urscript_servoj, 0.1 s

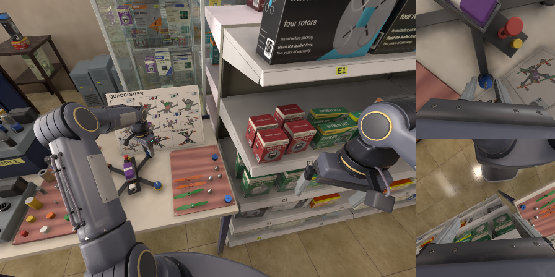R joints -18 -7 3 108 -18 87 23, 307 -204 305, 0 0 -100, 0 100 0, 110. L joints 26 43 6 74 -27 57 -32, 530 421 38, 0 0 -100, 40 92 0, 37. Torso joints 541. Base. Camera 51 19 700, 68 16 -72, 23 -97 0
servoj([-0.3172, -0.1261, 0.0530, 1.8881, -0.3194, 1.5139, 0.4096]) # right
rq_move(0) # right
servoj([0.4623, 0.7590, 0.1068, 1.2997, -0.4741, 0.9962, -0.5594]) # left
rq_move(170) # left
set_torso([0.541])
set_base([0.000, 0.000, 0.0000])

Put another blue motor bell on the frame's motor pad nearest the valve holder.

servoj([0.4537, 0.7400, 0.1094, 1.2992, -0.4697, 1.0177, -0.5582]) # left
